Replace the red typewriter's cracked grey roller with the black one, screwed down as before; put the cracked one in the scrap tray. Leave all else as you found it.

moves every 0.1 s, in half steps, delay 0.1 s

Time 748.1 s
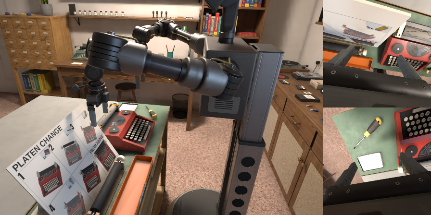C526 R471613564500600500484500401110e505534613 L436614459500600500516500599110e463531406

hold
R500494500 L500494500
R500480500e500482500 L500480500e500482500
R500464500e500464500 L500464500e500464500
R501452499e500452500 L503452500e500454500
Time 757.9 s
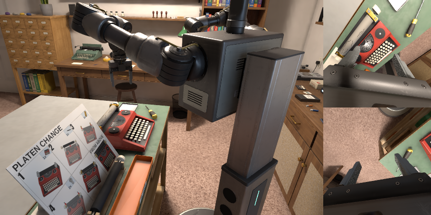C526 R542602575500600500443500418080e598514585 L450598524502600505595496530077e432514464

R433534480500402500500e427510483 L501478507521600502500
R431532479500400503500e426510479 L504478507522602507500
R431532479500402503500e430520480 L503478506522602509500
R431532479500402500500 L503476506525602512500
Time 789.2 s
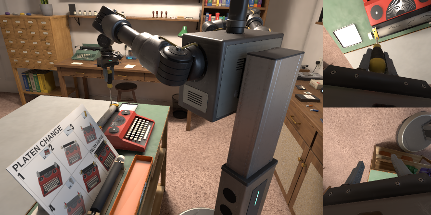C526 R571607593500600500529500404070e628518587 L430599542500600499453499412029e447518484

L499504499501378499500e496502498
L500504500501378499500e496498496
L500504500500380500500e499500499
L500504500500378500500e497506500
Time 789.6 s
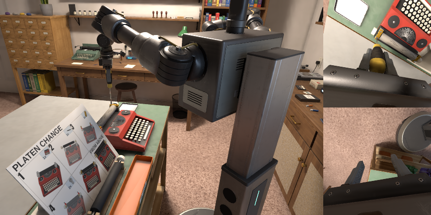C526 R571607592500600500529500404070e628518587 L430599542500600500538500407029e447517484

L500504500501378499500e496502498
L500504500501378499500e496498496
L500504500501378499500e496498496
L500504500501378499500
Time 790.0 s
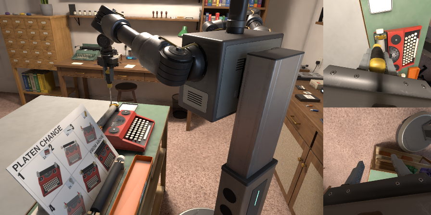C526 R571607592500600500529500404070e628518587 L430599542500600500595500469029e446517483

L500504500500378500500e497506500
L499504501500378500500e501500501
L499502501501388499500
L500500500501428499500e499502501
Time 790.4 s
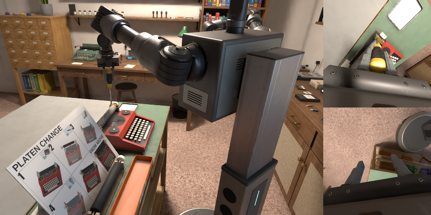C526 R571607593500600500529500404070e628518587 L430599542500600500585500553029e446518483

L500494500501470499500
L500490500
L501488501500508500500e507486502
L501492501500550500500e510478502
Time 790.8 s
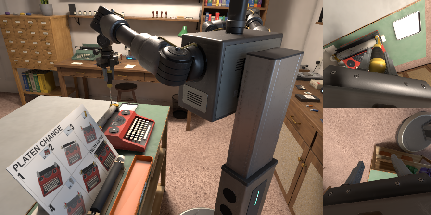C526 R571607593500600500529500404070e628518587 L429597542500600501571499570029e446517483

L501496499500592500500e507480499
L499498499500614500500
L499500499500620500500
L499498499500620500500e503494500
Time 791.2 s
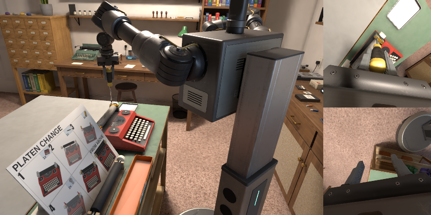C526 R571607593500600500529500404070e628518587 L430597542501600500599499512029e448512483

L500498500500620500500e500502500
L500500500500620500500e501504501
L500500500500620500500e501504501
L500500500500618500500e501502501
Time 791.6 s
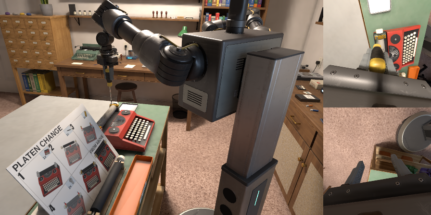C526 R571607593500600500529500404070e628518587 L429597542501600500580499439029e448513483

L500498500500620500500e501502501
L500498500501622501500
L500498500501622501500e501498501
L500498500500620500500e501502501
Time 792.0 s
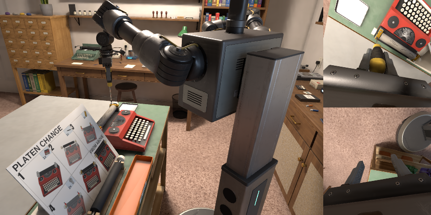C526 R571607593500600500529500404070e628518587 L429597542501600500506500400029e449513484

L501502499500618500500e500504503
L500500500500622500500e501500501
L500498500500622500500e500500500
L500498500500620500500e500500500
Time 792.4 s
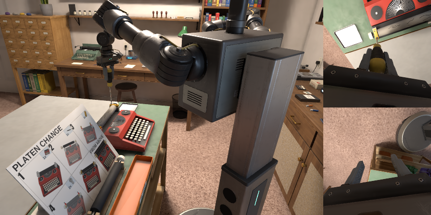C526 R571607593500600500529500404070e628518587 L430597542500600499426500432029e449513484

L501500499500620500500e499498499
L501500499500620500500e500496497
L500498500500622500500e500496497
L500498500500620500500e499500499
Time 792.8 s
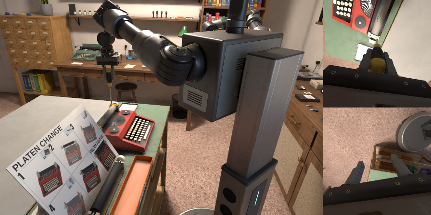C526 R571607593500600500529500404070e628518587 L430597542499600500403499523029e449512484

L500498500500612500500
L501500499500572500500
L501500499500530500500e497504500
hold
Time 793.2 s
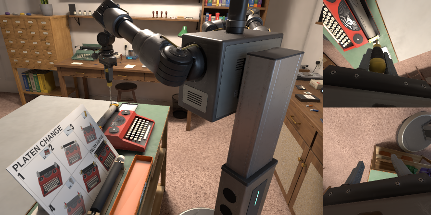C526 R571607593500600500529500404070e628518587 L430597543499600500437499577029e449512483

hold
hold
L500504500
L500508500
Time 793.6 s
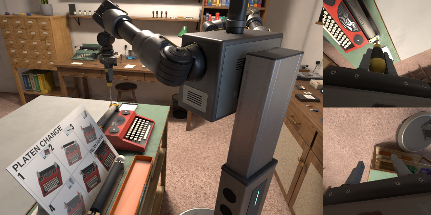C526 R571607593500600500529500404070e628518587 L430597542499600500437500578029e448512483

L499510499
L499508499500492500500
L500506500500452500500
L500504500500408500500
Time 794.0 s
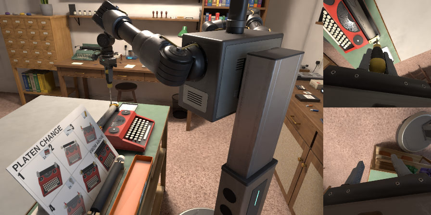C526 R571607593500600500529500404070e628518587 L430599542499600500432500574029e448514484

L500504500500384500500
L499504499501378499500e493516501
L499504499501378499500e497508503
L499504499500378500500e500502500
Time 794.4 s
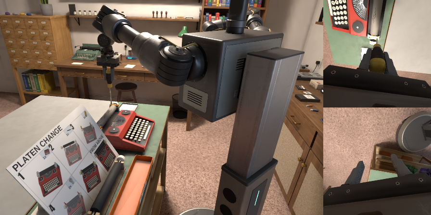C526 R571607593500600500529500404070e628518587 L429598542500600499400500501029e447517484

L500504500500378500500e500502500
L500504500500378500500e499502499
L500504500500378500500e499504501
L500504500500378500500e499504501
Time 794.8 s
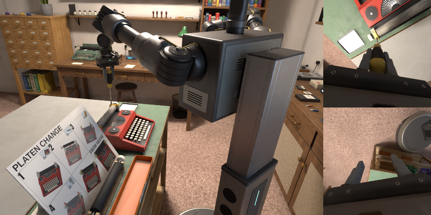C526 R571607593500600500529500404070e628518587 L429598542500600500427500431029e447517484

L499504499500378500500e497500497
L499504499500378500500e497502497
L499504499500378500500e497502497
L500504500500380500500e497502497
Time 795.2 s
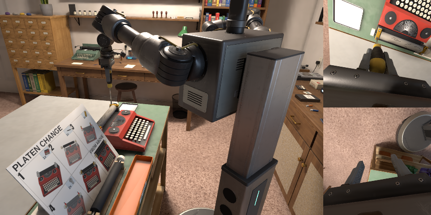C526 R571607592500600500529500404070e628518587 L429598542500600500517500401029e447518484

L500504500500378500500e496502496
L500504500501378499500e494502497
L500504500501378499500e494502497
L500504500501378499500e496500498
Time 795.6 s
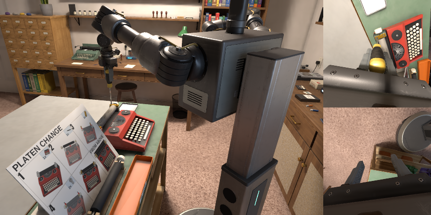C526 R571607593500600500529500404070e628518587 L430598542500600500586500449029e446518483

L500504500500378500500e497502497
L500504500500380500500e497502497
L500504500500378500500e499500499
L500502500501386499500
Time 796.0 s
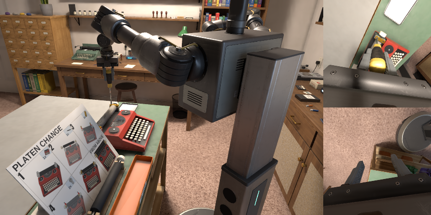C526 R571607593500600500529500404070e628518587 L430598542500600500594500534029e446517483

L500500500500428500500
L499494501500472500500
L500490500
L500488500501506501500
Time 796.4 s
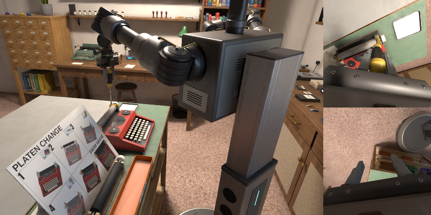C526 R571607593500600500529500404070e628518587 L430598542500600500571500570029e446519484

L501492499500548500500e504480496
L500496500500594500500
L500498500500616500500
L499500499500620500500
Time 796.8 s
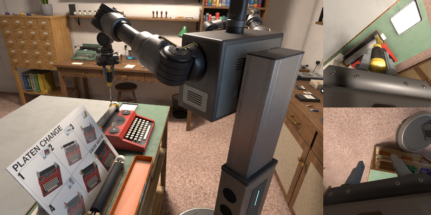C526 R571607593500600500529500404070e628518587 L430597542500600501594500533029e447514483

L499500499500620500500e506488500
L500498500500618500500e504498502
L500498500500620500500e503502503
L500498500500622500500e503500503
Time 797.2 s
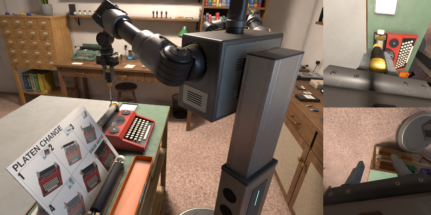C526 R571607593500600500529500404070e628518587 L429597542500600500591500459029e448513483

L500500500500620500500e503500503
L500500500500620500500e503500503
L500500500500620500500e503500503
L500498500500620500500e501502501
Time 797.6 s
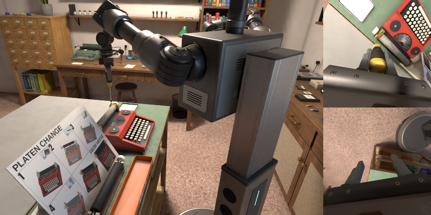C526 R571607593500600500529500404070e628518587 L429597542501600500527500404029e449513483

L500498500500620500500e501502501
L500500500500618500500e500502500
L501500499500618500500e500498500
L501498499500620500500e500496497
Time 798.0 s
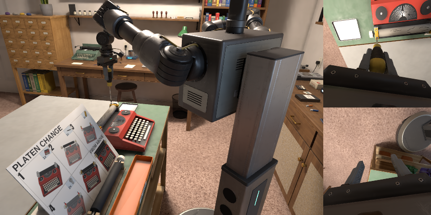C526 R571607593500600500529500404070e628518587 L429597543500600499443500418029e449513484

L500498500500620500500e500498497
L500498500500622500500e499502499
L500500500500620500500e499500499
L500500500500620500500e499496496
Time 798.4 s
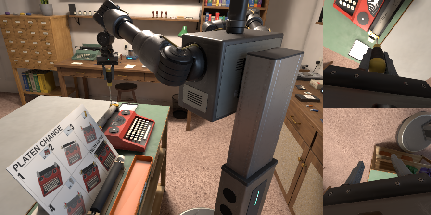C526 R571607593500600500529500404070e628518587 L429597543499600499400499491029e449513484

L500500500500620500500e497500497
L501498499500612500500
L501500499500572500500e499498499
L501498499500530500500
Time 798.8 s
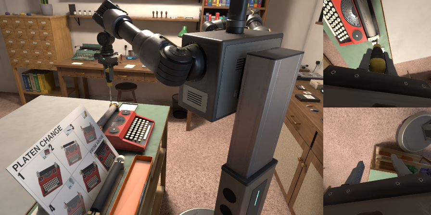C526 R571607593500600500529500404070e628518587 L429597542499600500433499574029e449512483

hold
hold
L500504500
L500508500
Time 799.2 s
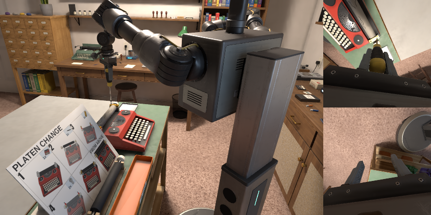C526 R571607593500600500529500404070e628518587 L430597542499600500437499578029e448512483

L500510500
L500508500500492500500
L500506500500452500500
L500504500500408500500
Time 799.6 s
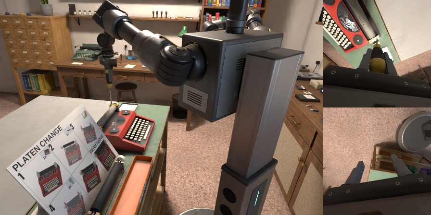C526 R571607593500600500529500404070e628518587 L430598542499600500433500574029e448514484

L500504500500384500500
L500504500501378499500e494518503
L499504499501378499500e496510501
L499504499501380499500e497504500
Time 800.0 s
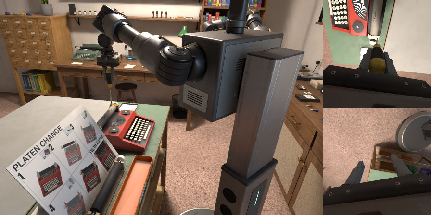C526 R571607593500600500529500404070e628518587 L430598543499600499401499511029e448517484

L500504500500378500500e499502499
L500504500500378500500e499500499
L500504500500378500500e499500499
L500504500500378500500e497502497
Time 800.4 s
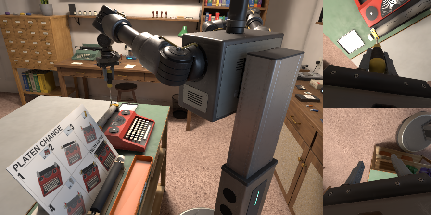C526 R571607593500600500529500404070e628518587 L430598542500600499435499424029e447517484

L500504500500378500500e497502497
L500504500501378499500e494504497
L499504499501378499500e493504495
L500504500501378499500e496502498
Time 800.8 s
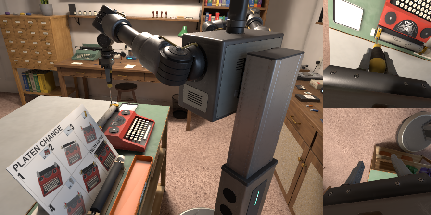C526 R571607592500600500529500404070e628518587 L430598542500600500517500402029e447518484

L500504500501378499500e496500498
L500504500500378500500e497502497
L500504500501378499500e494502497
L500504500501378499500e495498494
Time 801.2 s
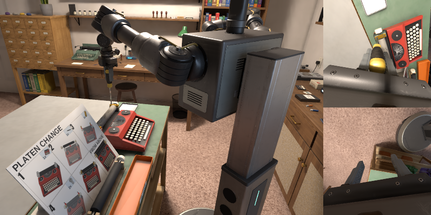C526 R571607592500600500529500404070e628518587 L430598542500600500587500450029e446517483

L500504500501378499500e496500498
L500504500500386500500e499506501
L500504500500428500500
L500504500500470500500
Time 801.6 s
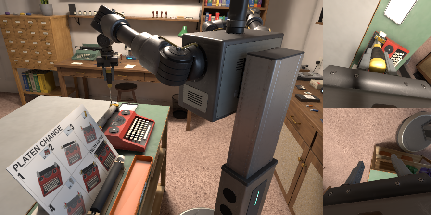C526 R571607592500600500529500404070e628518587 L430598542500600500596500530029e446518483

hold
hold
L500500500
L500494500
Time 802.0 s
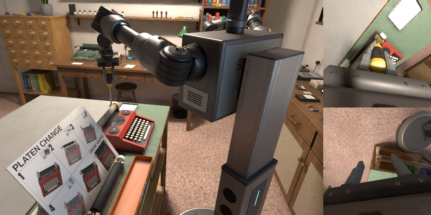C526 R571607593500600500529500404070e628518587 L430598542500600501594500535029e446518483

L500488500
L500482500
L501478499500502500500e506480497
L502472496500506500500e506470492
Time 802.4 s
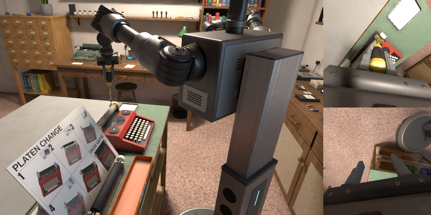C526 R571607593500600500529500404070e628518587 L430595542500600501594500534029e447516483

L498468483500530500500e498460480
L494470467500556500500e487456466
L491480454500578500500e474464451
L489494444500590500500e470470446
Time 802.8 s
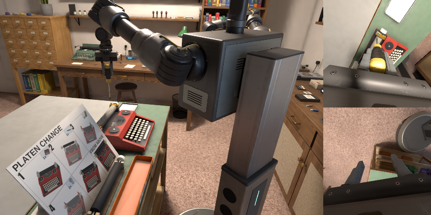C526 R571607593500600500529500404070e628518587 L429590537500600501600500499029e444507476

L491500443499596499500e470476446
L491502443499598499500e471482448
L491502446500598500500e468490448
L492502444499596501500e471492448
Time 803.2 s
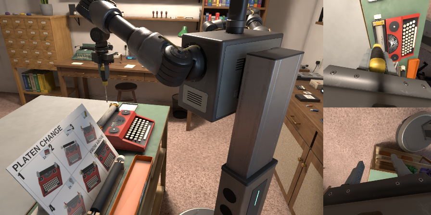C526 R571607593500600500529500404070e628518587 L427590525500600500575500434029e438504465

L491500443499598501500e471496448
L491502443500598500500e477492448
L489502444500598500500e475496447
L491500443500598500500e478496447
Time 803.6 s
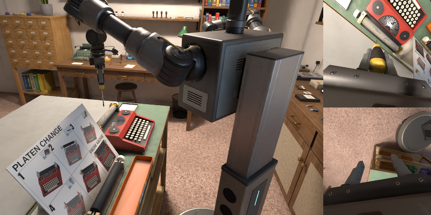C526 R571607593500600500529500404070e628518587 L425591514500600500522500402029e433503456

L492502444500598500500e479498448
L492502444500598500500e479502448
L489502444499598501500
L489502444499598501500
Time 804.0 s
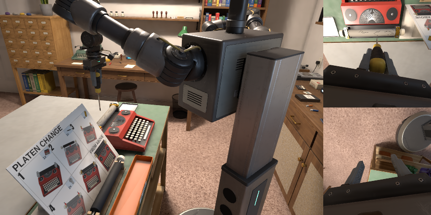C526 R571607593500600500529500404070e628518587 L423591501500600500445500417029e428502442

L492502444497598500500e485504448
L492500444499598499500
L491502446499596499500
L489502444500598500500
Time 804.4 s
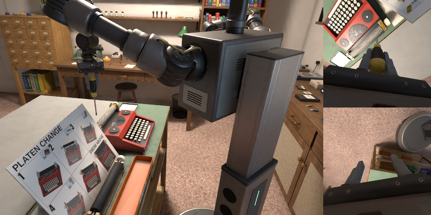C526 R571607593500600500529500404070e628518587 L421592490500600500404500473029e425502431

L492502447500590500500
L495500456500576500500e490512457
L496500469497556500500
L496500481497536500500
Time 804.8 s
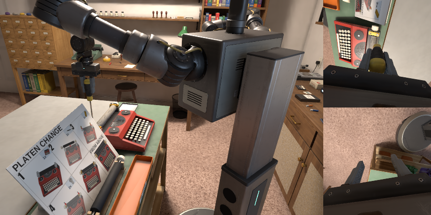C526 R571607592500600500529500404070e628518587 L419592480499600500404499528029e424504422

L499500493500518500500
hold
L501498499500500500500
hold
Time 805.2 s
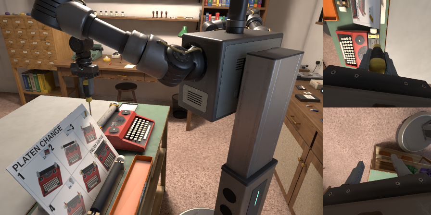C526 R571607593500600500529500404070e628518587 L419592479499600500407500536029e423504421

L500500500
L500510500
L501520499
L500526497
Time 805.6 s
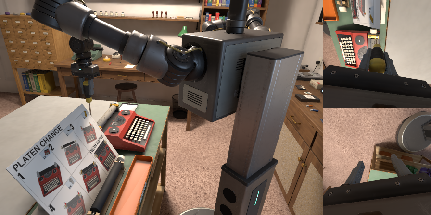C526 R571607593500600500529500404070e628518587 L419594479499600499406500535029e423505421

L500524497
L501520499
L501512501
L500508500
